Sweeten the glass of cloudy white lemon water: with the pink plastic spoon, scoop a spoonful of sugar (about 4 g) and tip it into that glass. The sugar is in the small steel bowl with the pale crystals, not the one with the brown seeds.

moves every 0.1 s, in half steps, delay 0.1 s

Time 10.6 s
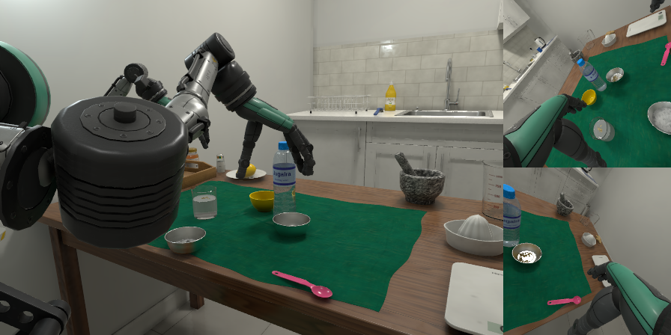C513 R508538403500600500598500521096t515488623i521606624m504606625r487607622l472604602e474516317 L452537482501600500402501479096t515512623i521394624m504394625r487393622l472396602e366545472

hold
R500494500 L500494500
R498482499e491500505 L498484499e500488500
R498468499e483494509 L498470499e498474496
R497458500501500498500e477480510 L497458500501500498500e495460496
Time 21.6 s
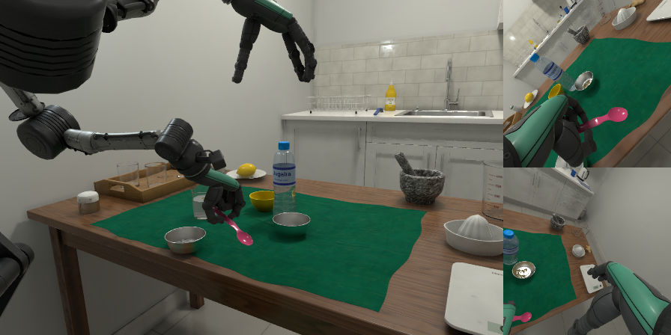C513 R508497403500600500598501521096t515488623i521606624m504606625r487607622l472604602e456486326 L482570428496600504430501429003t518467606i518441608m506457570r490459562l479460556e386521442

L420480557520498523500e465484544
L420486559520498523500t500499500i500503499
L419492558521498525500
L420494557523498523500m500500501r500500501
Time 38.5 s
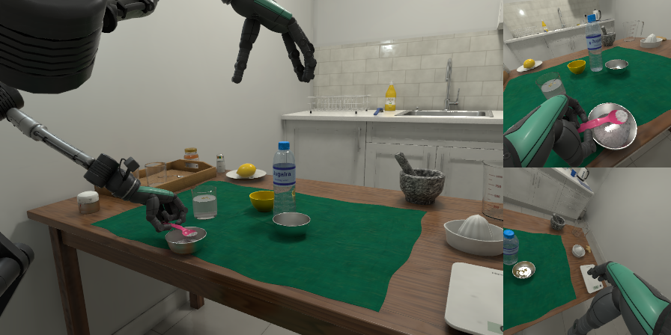C513 R508497403500600500598500521096t515488623i521606624m504606625r487607622l472604602e456486326 L450584450539589474437505423004t517467606i518440608m507456571r490459563l479460557e343503463

L478466534
L474458546497500500500
L470450555496500499500e488416547
L467448561496502499500
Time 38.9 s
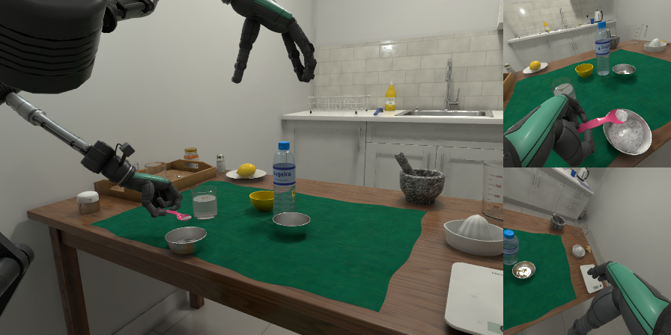C513 R508497403500600500598500521096t515488623i521606624m504606625r487607622l472604602e456486327 L445576458539588473437504423004t517467606i518440608m507456571r490459563l479460557e340494469

L468454564496502499500
L471462569496500499500
L479478578496500499500
L492494585494500501500
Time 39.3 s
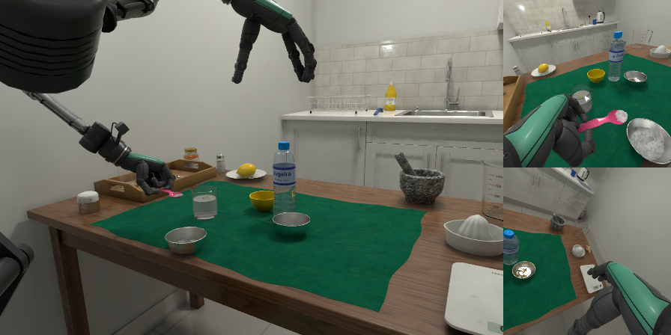C513 R508497403500600500598500521096t515488623i521606624m504606625r487607622l472604602e456486326 L439567474540586469436502423004t517467606i518440608m507456571r490459563l479460557e337474477

L508502587494500501500
L519504586496500499500
L530504582496500499500
L536504574496500499500
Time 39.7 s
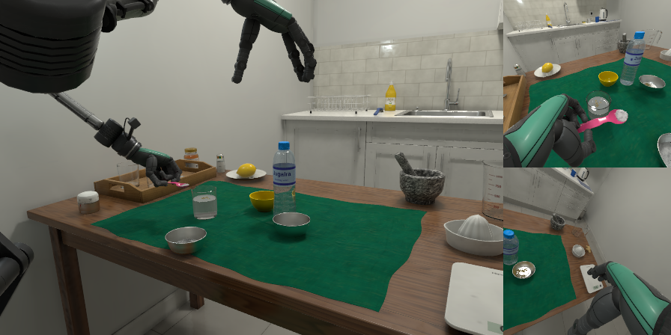C513 R508497403500600500598500521096t515488623i521606624m504606625r487607622l472604602e456486326 L441568491540585466436499423004t517467606i518440608m507456571r490459563l479460557e341472479

L535502563497500500500
L529502551497500500500
L523500539
L518500529
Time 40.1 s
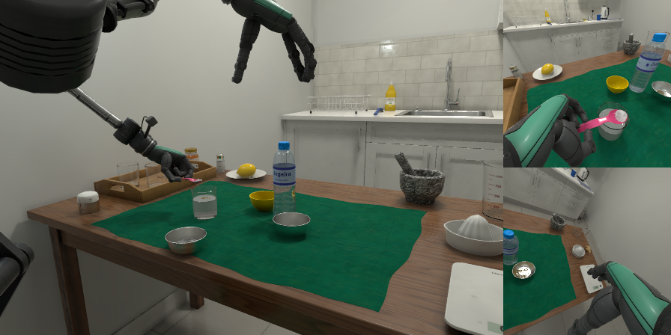C513 R508497403500600500598500521096t515488623i521606624m504606625r487607622l472604602e456486326 L449568504540584463436497424004t517467606i518440608m507456571r490459563l479460557e354472483

L512500520500500500500
hold
hold
hold
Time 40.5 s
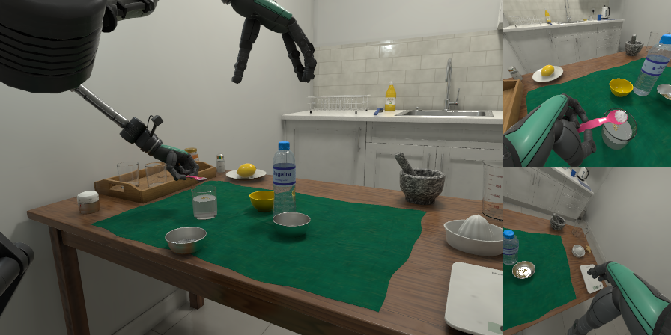C513 R508497403500600500598500521096t515488623i521606624m504606625r487607622l472604602e456486326 L450568507540584463436497423004t517467606i518440608m507456571r490459563l479460557e356472484

hold
hold
hold
hold
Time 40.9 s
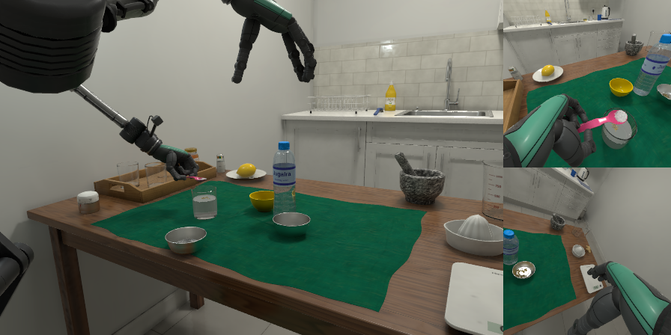C513 R508497403500600500598500521096t515488623i521606624m504606625r487607622l472604602e456486326 L450568507540584463436497423004t517467606i518440608m507456571r490459563l479460557e356472484

L500494500508500503500
L502490501517500508500
L506484502527500511500
L507480501533500513500
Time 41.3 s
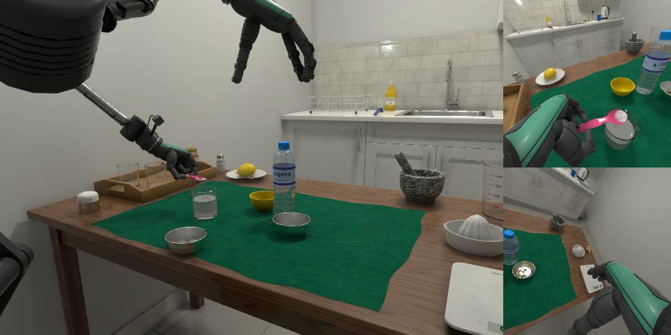C513 R508497403500600500598500521096t515488623i521606624m504606625r487607622l472604602e456486326 L450567508536589473436503423004t517467606i518440608m507456571r490459563l479460557e357468484

L504480498534500514500
L504482498534500514500
L505482497534500514500
L504482495536502516500
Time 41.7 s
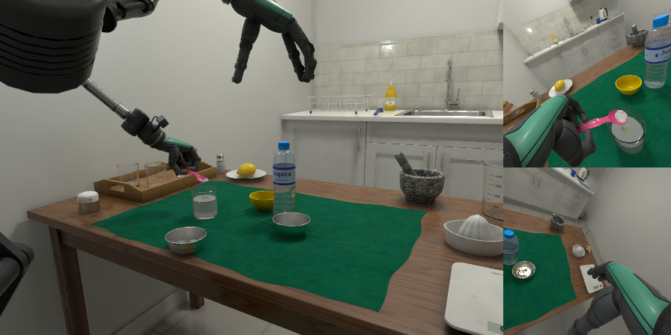C513 R508497403500600500598500521096t515488623i521606624m504606625r487607622l472604602e456486326 L451563508526597497435515425004t517467606i518440608m507456571r490459563l479460557e358465485

L503482492536502513500
L505482491536500513500
L504484488534500514500
L506486487534500514500
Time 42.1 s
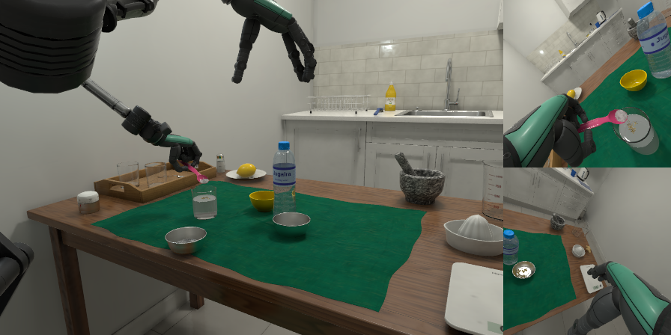C513 R508497403500600500598500521096t515488623i521606624m504606625r487607622l472604602e456486326 L451560508517597520433526431004t517467606i518440608m507456571r490459563l479460557e358467485

L506486487536500513500
L507486485536500513500
L507486485534500514500e513544490
L507488485536500516500e517544488
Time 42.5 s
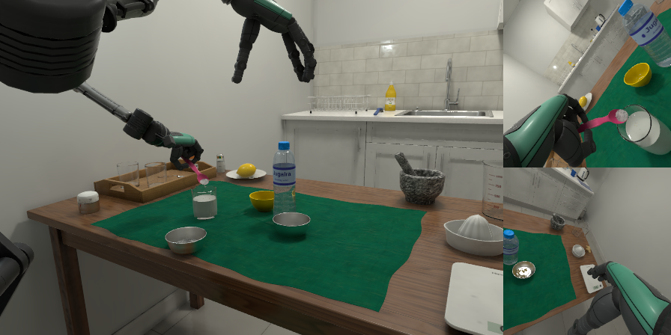C513 R508497403500600500598500521096t515488623i521606624m504606625r487607622l472604602e456486326 L452556505505588547429536440004t517467606i518440608m507456571r490459563l479460557e360477483

L508488483537500514500
L506490482536500513500
L506494482534500514500
L508492481534500514500
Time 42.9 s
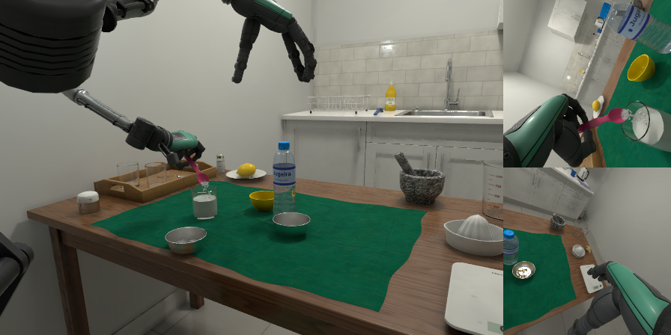C513 R508497403500600500598500521096t515488623i521606624m504606625r487607622l472604602e456486326 L453554503498575566425543449004t517467606i518440608m507456571r490459563l479460557e363485480

L508494481534500514500
L508496483533500513500
L506498487525500510500
L503498490518500506500
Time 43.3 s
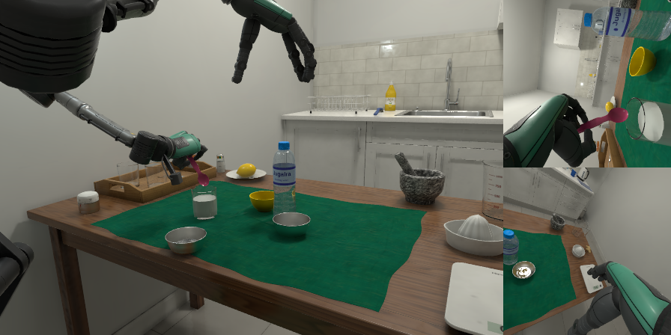C513 R508497403500600500598500521096t515488623i521606624m504606625r487607622l472604602e456486326 L454552500491556582421546460004t517467606i518440608m507456571r490459563l479460557e367494476

L501500496510500503500
hold
hold
L500498500
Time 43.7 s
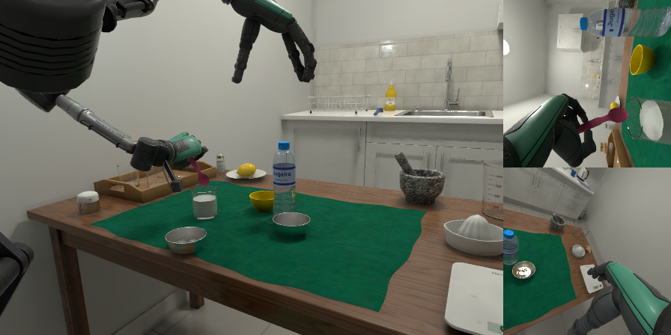C513 R508497403500600500598500521096t515488623i521606624m504606625r487607622l472604602e456486326 L455551499490551586420547463004t517467606i518440608m507456571r490459563l479460557e368497474

hold
hold
L500494503493496502500
L501488508485492506500
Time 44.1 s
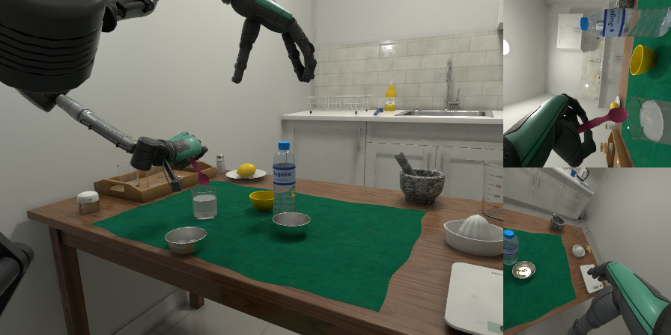C513 R508497403500600500598500521096t515488623i521606624m504606625r487607622l472604602e456486326 L455551499489551585420546462004t517467606i518440608m507456571r490459563l479460557e368497474

L500480516477488507500
L500478513474484507500
L497480490474486507500
L494488462475488506500
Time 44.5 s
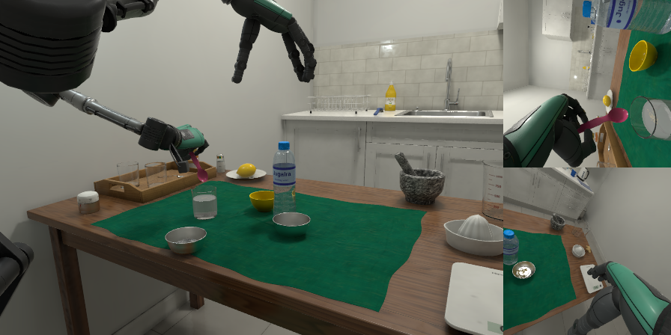C513 R508497403500600500598500521096t515488623i521606624m504606625r487607622l472604602e456486326 L454548500478566572422533446004t517467606i518440608m507456571r490459563l479460557e369493476

L491496434475490503500
L490500413476490501500e511518489
L487502403479490501500e515524484
L488504402480492500500
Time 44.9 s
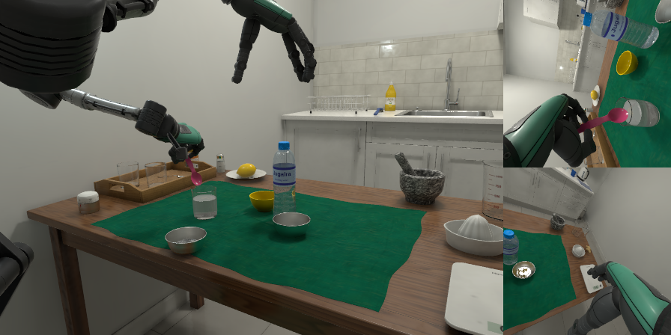C513 R508497403500600500598500521096t515488623i521606624m504606625r487607622l472604602e456486326 L452548485473576559426522437004t517467606i518440608m507456571r490459563l479460557e370495475

L488510402478492498500
L487518406477492500500
L489538420482492501500
L491558437487494500500
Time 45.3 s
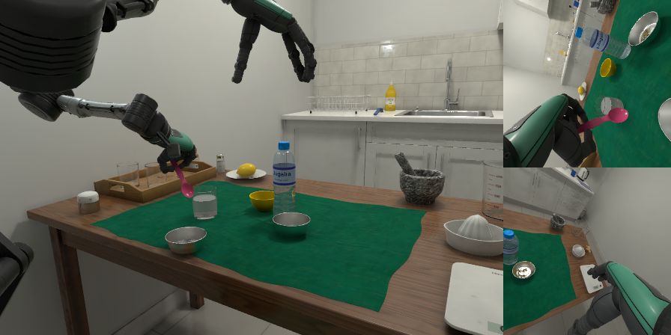C513 R508497403500600500598500521096t515488623i521606624m504606625r487607622l472604602e456486326 L449551464470584545429512430004t517467606i518440608m507456571r490459563l479460557e372503469

L493562457490496500500
L495554473
L496538486496500499500
L498524493
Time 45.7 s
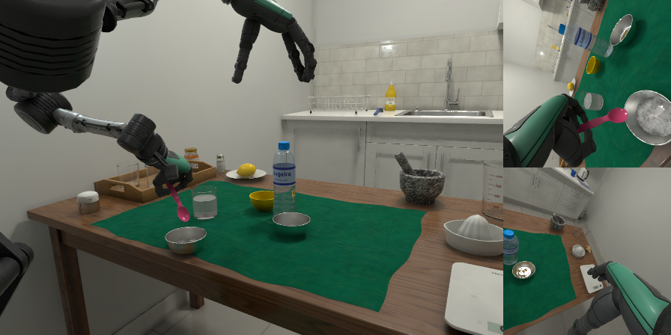C513 R508497403500600500598500521096t515488623i521606624m504606625r487607622l472604602e456486326 L448564456469586540431508428004t517467606i518440608m507456571r490459563l479460557e373510463

L500508497
hold
hold
hold
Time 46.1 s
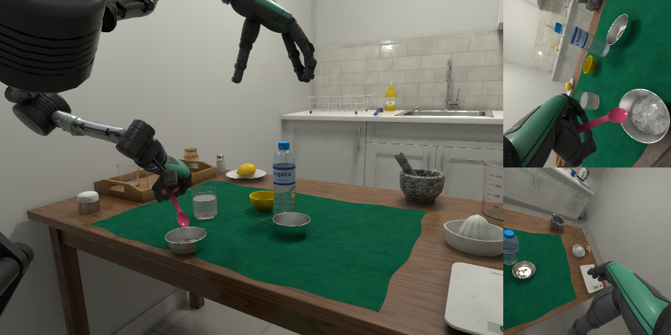C513 R508497403500600500598500521096t515488623i521606624m504606625r487607622l472604602e456486326 L448566455469587539431508428004t517467606i518440608m507456571r490459563l479460557e373511462

hold
L499518502503500505500
L499534502508500509500
L497540500507500508500e516512487
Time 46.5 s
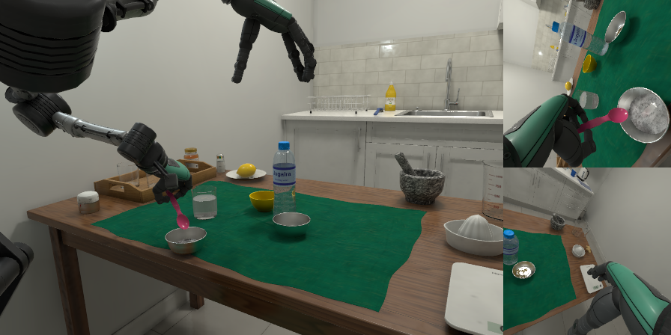C513 R508497403500600500598500521096t515488623i521606624m504606625r487607622l472604602e456486326 L448568455467585540431507428004t517467606i518440608m507456571r490459563l479460557e373511461

L497538500505500504500e510508490
L497532500500500500500
L499524502497500495500
L500520503489500489500
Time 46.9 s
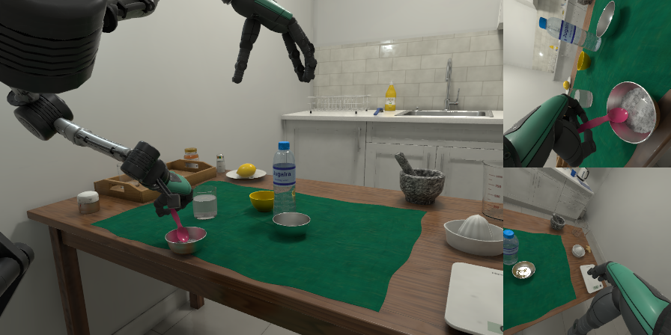C513 R508497403500600500598500521096t515488623i521606624m504606625r487607622l472604602e456486326 L447576455466584542431508428004t517467606i518440608m507456571r490459563l479460557e375513459

L503516502484500482500
L504516501480500477500
L507516498479500475500
L511516496480500480500
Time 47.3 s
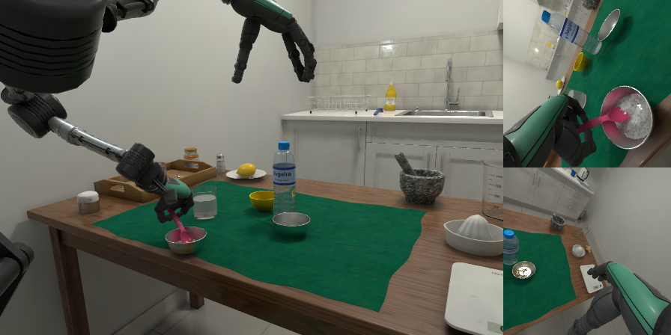C513 R508497403500600500598500521096t515488623i521606624m504606625r487607622l472604602e456486326 L449580455480593529432508427004t517467606i518440608m507456571r490459563l479460557e369511461

L515514494482500481500
L513512493485500483500
L509508492487500484500
L505506494484500482500
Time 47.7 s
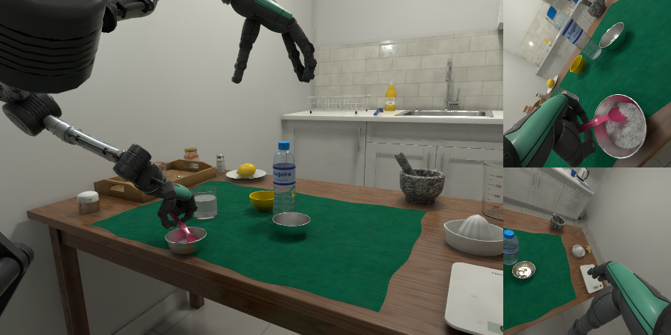C513 R508497403500600500598500521096t515488623i521606624m504606625r487607622l472604602e456486326 L452583453492598518433508426004t517467606i518440608m507456571r490459563l479460557e366510462

L502504497479500478500
L500502500477500474500
L500500500475500473500
L499498502475500473500e471470523
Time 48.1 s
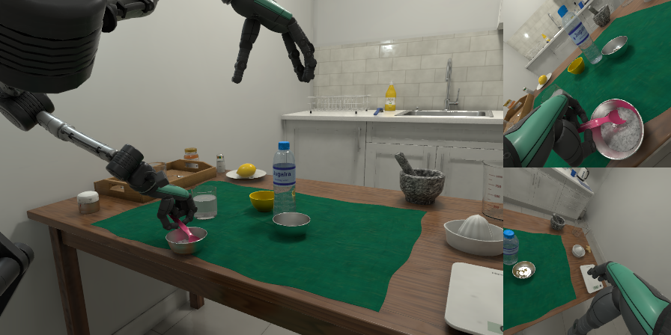C513 R508497403500600500598500521096t515488623i521606624m504606625r487607622l472604602e456486326 L453584452507600504434508425004t517467606i518440608m507456571r490459563l479460557e361508465

L498500503477500474500
L493502502477500474500
L490504500475500473500
L487504500477500474500
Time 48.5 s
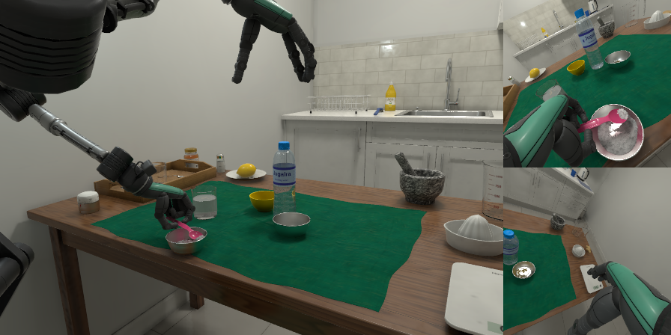C513 R508497403500600500598501521096t515488623i521606624m504606625r487607622l472604602e456486326 L453584452526596487436507424004t517467606i518440608m507456571r490459563l479460557e355502469

L487504500477500477500
L492504501484500482500
L496504499490500487500
L498502499495500493500
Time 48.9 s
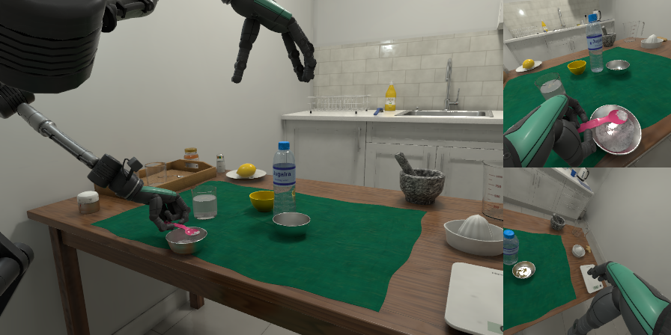C513 R508497403500600500598500521096t515488623i521606624m504606625r487607622l472604602e456486326 L452585451541587473437506423004t517467606i518440608m507456571r490459563l479460557e347500467

hold
hold
L499498502500500500500
hold
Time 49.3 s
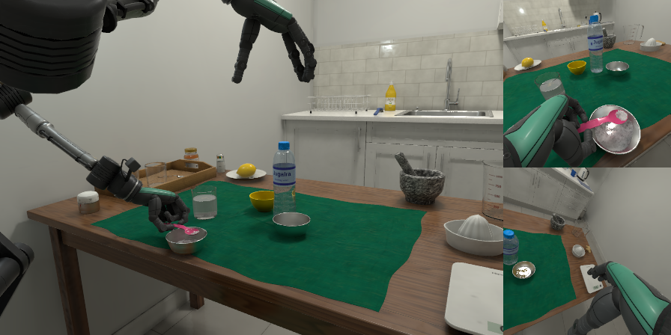C513 R508497403500600500598500521096t515488623i521606624m504606625r487607622l472604602e456486326 L452585451542587472437506423004t517467606i518440608m507456571r490459563l479460557e347500467

L500500500
hold
hold
hold
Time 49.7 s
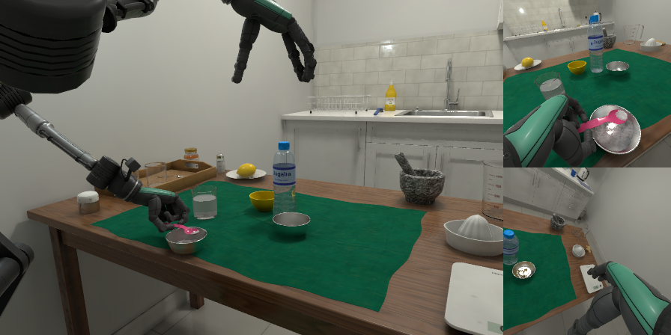C513 R508497403500600500598500521096t515488623i521606624m504606625r487607622l472604602e456486326 L452585451542586472437506423004t517467606i518440608m507456571r490459563l479460557e347500467

hold
hold
hold
hold
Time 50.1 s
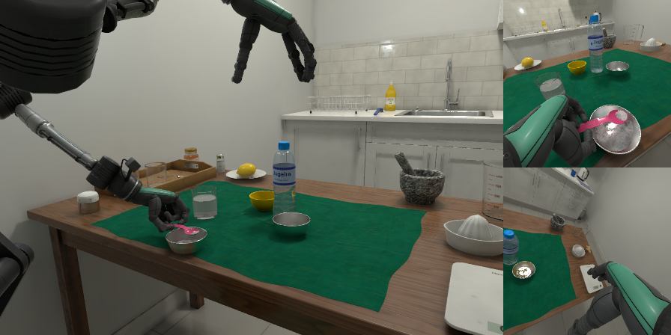C513 R508497403500600500598500521096t515488623i521606624m504606625r487607622l472604602e456486326 L452585451542586472437506423004t517467606i518440608m507456571r490459563l479460557e347500467

hold
hold
hold
hold
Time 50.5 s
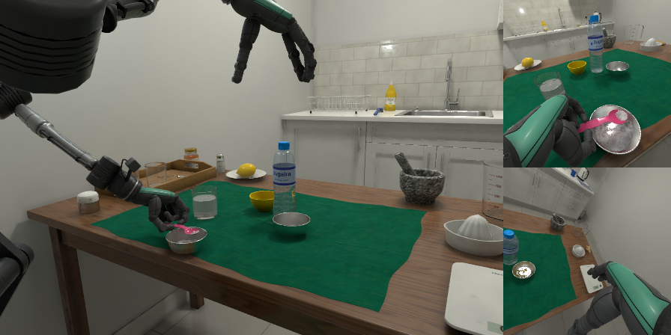C513 R508497403500600500598500521096t515488623i521606624m504606625r487607622l472604602e456486326 L452585451542586472437506423004t517467606i518440608m507456571r490459563l479460557e347500467

hold
hold
hold
hold
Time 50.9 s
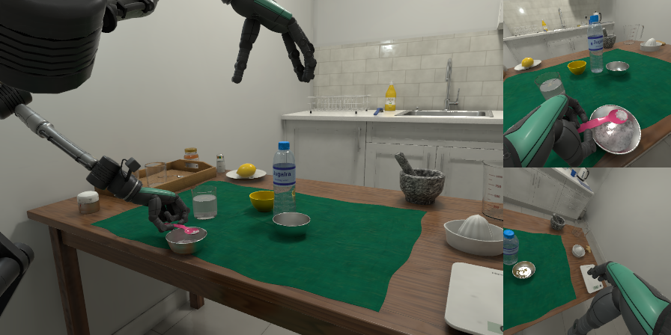C513 R508497403500600500598500521096t515488623i521606624m504606625r487607622l472604602e456486326 L452585451542586472437506423004t517467606i518440608m507456571r490459563l479460557e347500467

hold
hold
hold
hold
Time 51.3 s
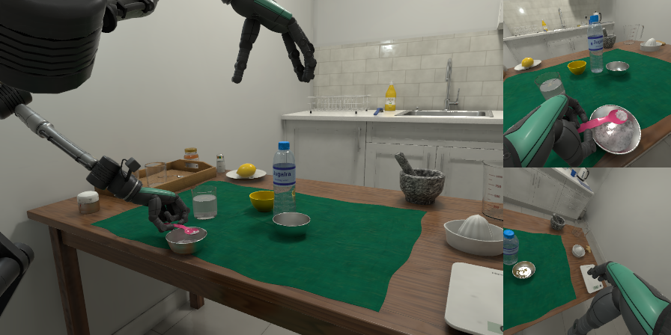C513 R508497403500600500598500521096t515488623i521606624m504606625r487607622l472604602e456486326 L452585451542586472437506423004t517467606i518440608m507456571r490459563l479460557e347500467

hold
hold
hold
hold
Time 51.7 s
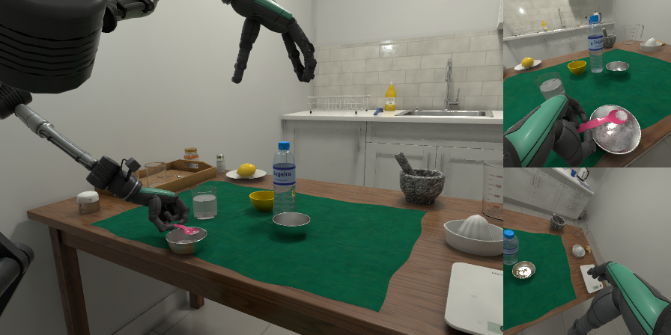C513 R508497403500600500598500521096t515488623i521606624m504606625r487607622l472604602e456486326 L452585451542587472437506423004t517467606i518440608m507456571r490459563l479460557e347500467

hold
hold
hold
hold
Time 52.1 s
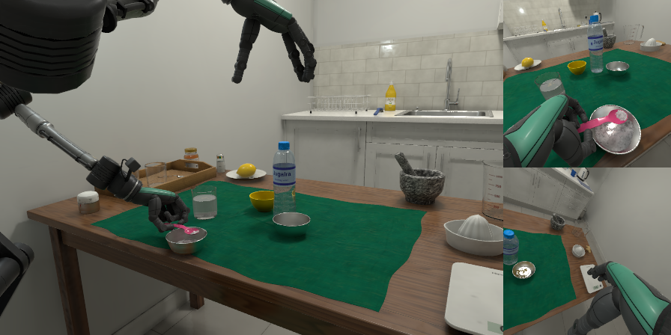C513 R508497403500600500598500521096t515488623i521606624m504606625r487607622l472604602e456486326 L452585451542587472437506423004t517467606i518440608m507456571r490459563l479460557e347500467

hold
hold
hold
hold
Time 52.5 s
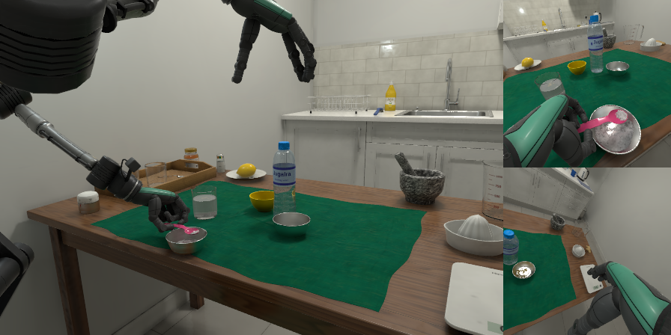C513 R508497403500600500598500521096t515488623i521606624m504606625r487607622l472604602e456486326 L452585451542587472437506423004t517467606i518440608m507456571r490459563l479460557e347500467

hold
hold
hold
hold
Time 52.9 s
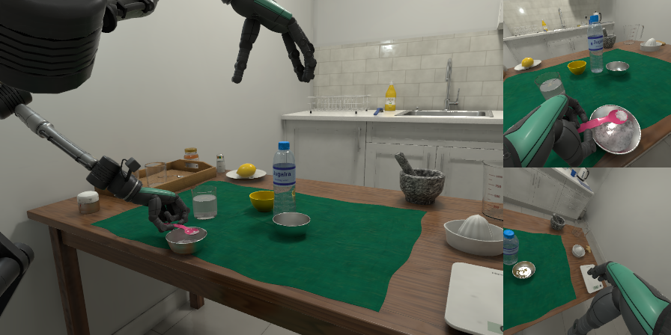C513 R508497403500600500598500521096t515488623i521606624m504606625r487607622l472604602e456486326 L452585451542587472437506423004t517467606i518440608m507456571r490459563l479460557e347500467

hold
hold
hold
hold
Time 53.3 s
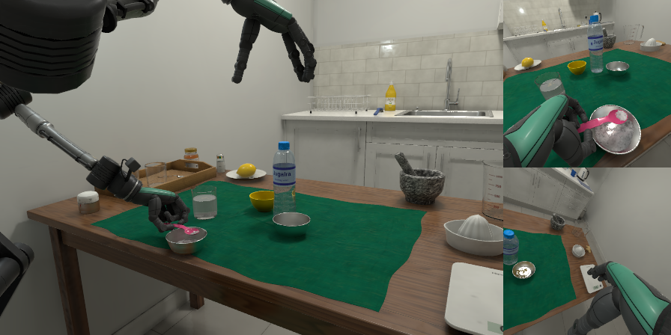C513 R508497403500600500598500521096t515488623i521606624m504606625r487607622l472604602e456486326 L452585451542587472437506423004t517467606i518440608m507456571r490459563l479460557e347500467

hold
hold
hold
hold
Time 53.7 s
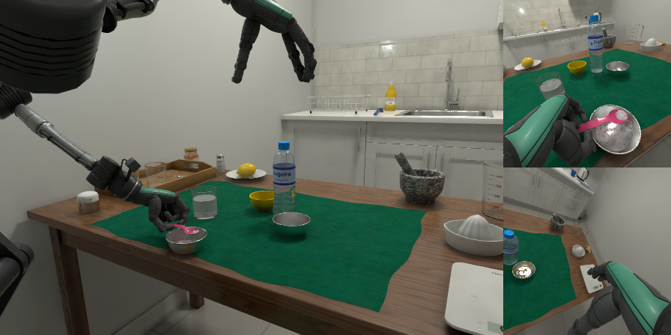C513 R508497403500600500598500521096t515488623i521606624m504606625r487607622l472604602e456486326 L452585451542587472437506423004t517467606i518440608m507456571r490459563l479460557e347500467

hold
hold
hold
hold
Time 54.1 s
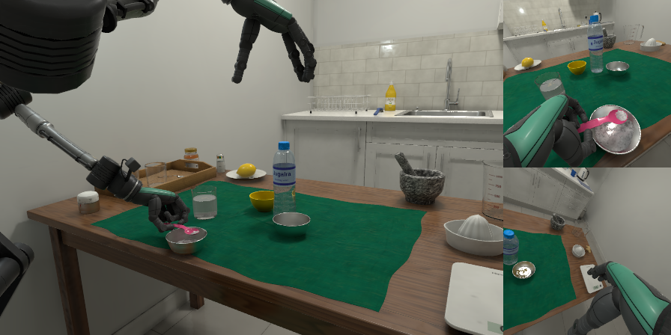C513 R508497403500600500598500521096t515488623i521606624m504606625r487607622l472604602e456486326 L452585451542587472437506423004t517467606i518440608m507456571r490459563l479460557e347500467

hold
hold
hold
hold
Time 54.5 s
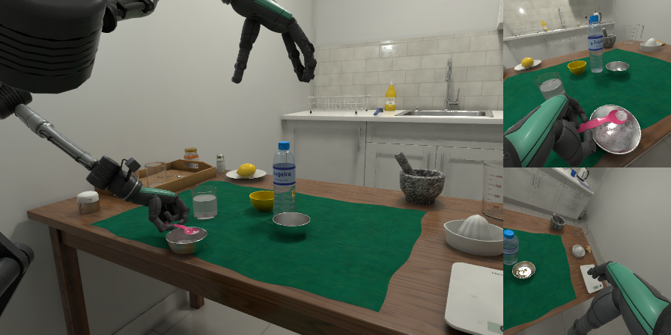C513 R508497403500600500598500521096t515488623i521606624m504606625r487607622l472604602e456486326 L452585451542587472437506423004t517467606i518440608m507456571r490459563l479460557e347500467

hold
hold
hold
hold
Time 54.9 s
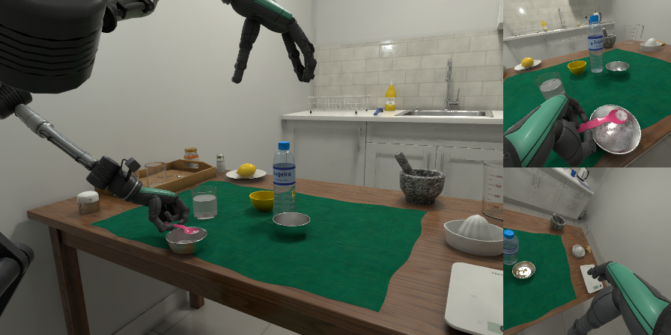C513 R508497403500600500598500521096t515488623i521606624m504606625r487607622l472604602e456486326 L452585451542586472437506423004t517467606i518440608m507456571r490459563l479460557e347500467

hold
hold
hold
hold
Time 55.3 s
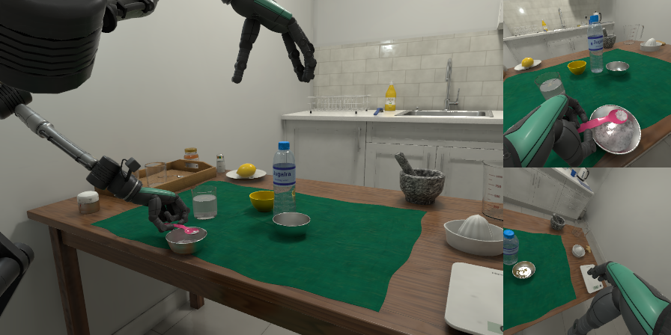C513 R508497403500600500598500521096t515488623i521606624m504606625r487607622l472604602e456486326 L452585451542587472437506423004t517467606i518440608m507456571r490459563l479460557e347500467

hold
hold
hold
hold
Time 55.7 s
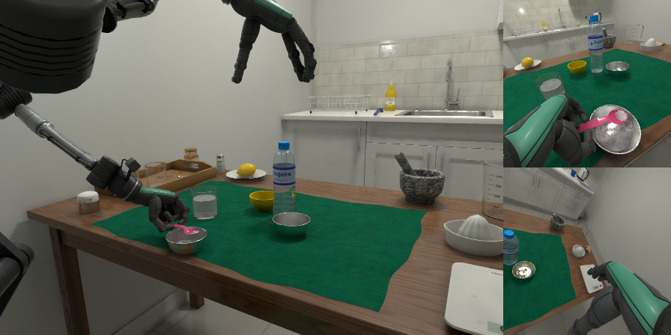C513 R508497403500600500598500521096t515488623i521606624m504606625r487607622l472604602e456486326 L452585451542587472437506423004t517467606i518440608m507456571r490459563l479460557e347500467

hold
hold
hold
hold
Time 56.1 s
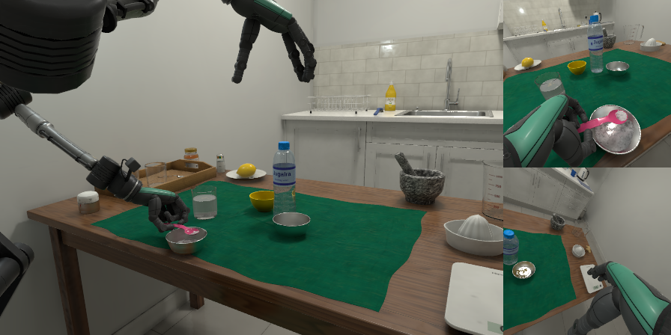C513 R508497403500600500598500521096t515488623i521606624m504606625r487607622l472604602e456486326 L452585451542587472437506423004t517467606i518440608m507456571r490459563l479460557e347500467

hold
L500486503
L499474507
L500460516
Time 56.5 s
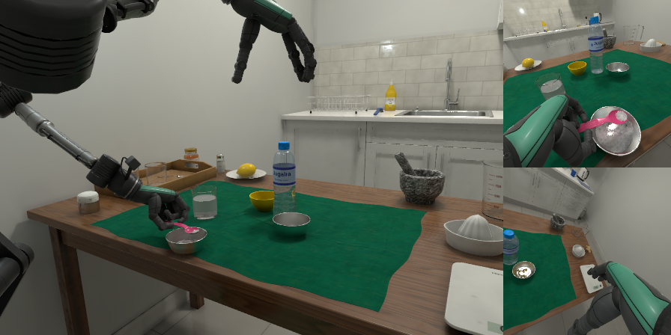C513 R508497403500600500598500521096t515488623i521606624m504606625r487607622l472604602e456486326 L452583452542587472437506423004t517467606i518440608m507456571r490459563l479460557e347500468

L500448523497500500500e506446538
L500440538e510428546
L499442553497502500500e513418546
L499458566497502500500e516424538
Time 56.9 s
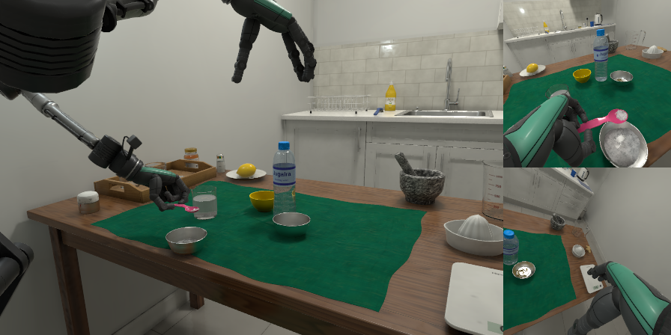C513 R508497403500600500598500521096t515488623i521606624m504606625r487607622l472604602e456486326 L452572458542586471437505423004t517467606i518440608m507456571r490459563l479460557e348489475

L499474576494500501500
L498488583494500501500
L499498586496500502500
L499502586496500502500
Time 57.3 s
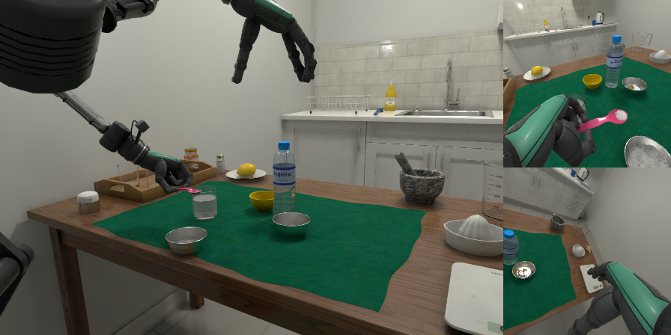C513 R508497403500600500598500521096t515488623i521606624m504606625r487607622l472604602e456486326 L451567477541585468436501423004t517467606i518440608m507456571r490459563l479460557e351473482

L500502587
L499502586497500500500
L500502584494500501500
L499502578
